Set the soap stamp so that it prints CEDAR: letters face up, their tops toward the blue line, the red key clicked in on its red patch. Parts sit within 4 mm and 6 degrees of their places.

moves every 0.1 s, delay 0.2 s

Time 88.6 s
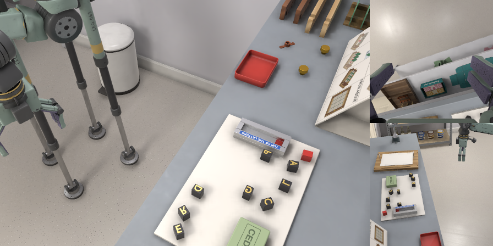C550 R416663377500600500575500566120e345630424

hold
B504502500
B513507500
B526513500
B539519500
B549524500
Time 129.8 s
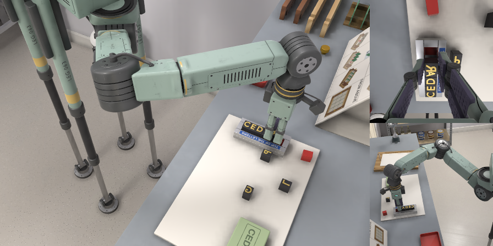C550 R558680395500600500452500412023e469626382

R500506500
R500504500
hold
hold
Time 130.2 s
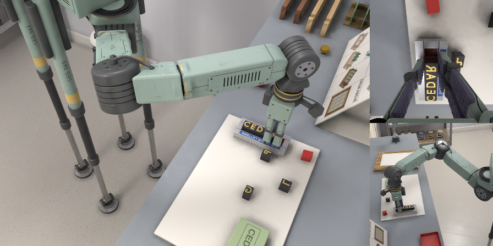C550 R559682395500600500452500412024e469626381

R500501500500500500510
R500501500500500500508
hold
hold
hold
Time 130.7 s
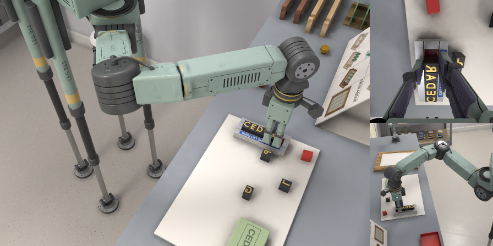C550 R559682395500600500452500412031e469627381

hold
R500494500
R500489500500501500500
R502484499500504500500
R505484498500509500500
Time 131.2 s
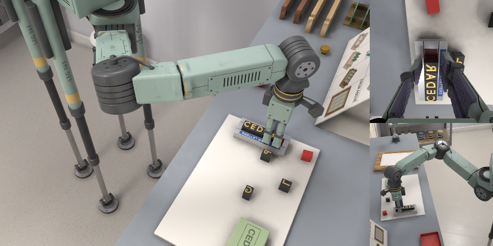C550 R558680395500600500452500412032e469625382

R511487494500522500500e511497503
R517494490500534500500e517506501
R521499486500543500500e520504503
R523501486500548500500e521498507
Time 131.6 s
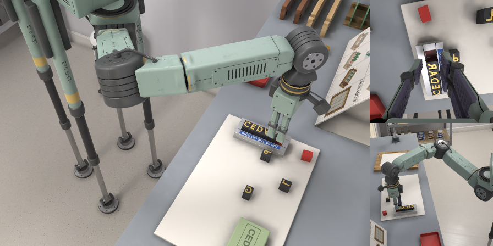C550 R563675392500600500428500431032e473625383

R524500485499550500500
R524502486500549500500
R522506486500545499500
R518510488499538499500
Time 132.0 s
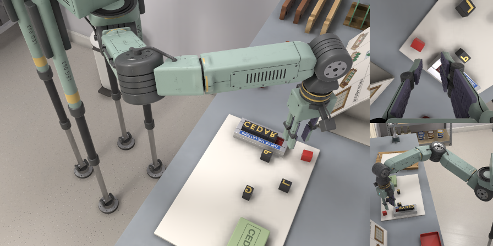C550 R573675386499600501400500494032e483623387

R511511493499525500500
R506509497499512500500
hold
R501501500500501499500
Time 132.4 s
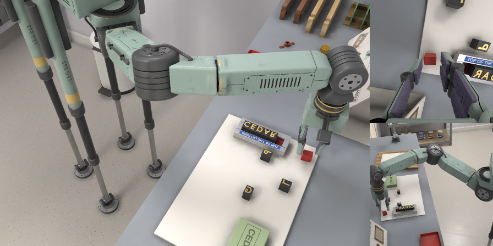C550 R578679383500600500405500532032e488624388

R500500500
R499500500500500500500
hold
R500500500
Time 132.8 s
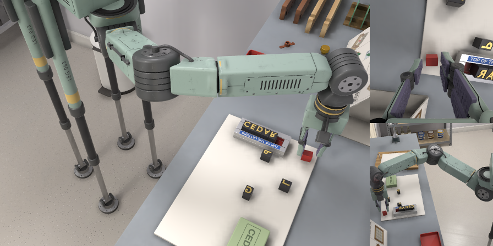C550 R578680383500600500406500533032e488625388

R500504500
R500511501500499500500
R499514501
R500512500
R500508500
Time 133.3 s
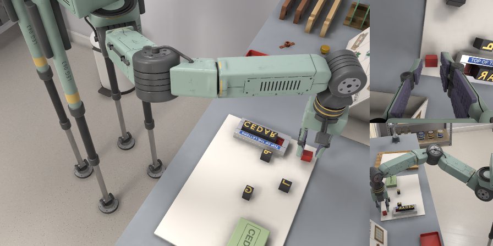C550 R578682383500600500405500532032e488626387

hold
hold
R500500500500500500468
hold
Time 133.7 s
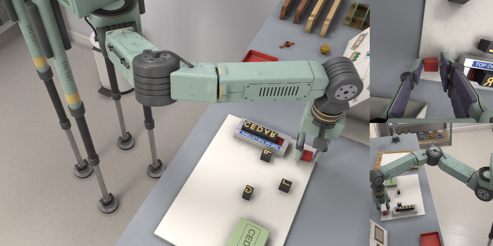C550 R578685383500600500405500532032e488627387

R500500500
hold
hold
hold
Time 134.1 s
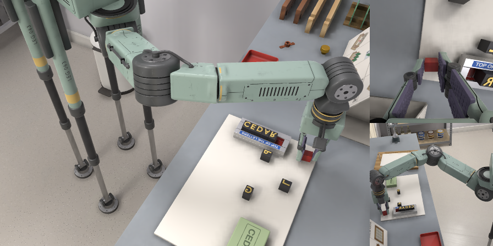C550 R578685383500600500405500532024e488627387

hold
hold
R500490500
R500480500
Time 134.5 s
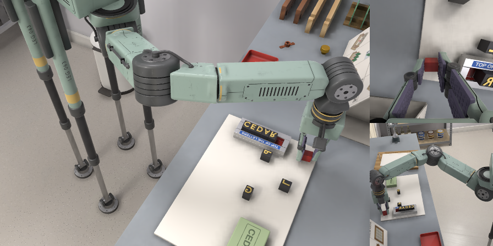C550 R578685383500600500405500532023e488627387

R499472501500498500500
R498471501500494500500
R494479504500483500500
R489490507500471501500
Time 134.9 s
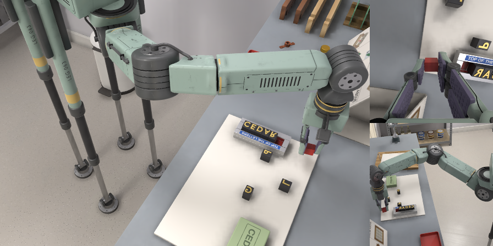C550 R578675383500600500404500529023e488622389

R484497510500458501500
R482499511500451500500
R481500512501448500500
R480501512501448501500
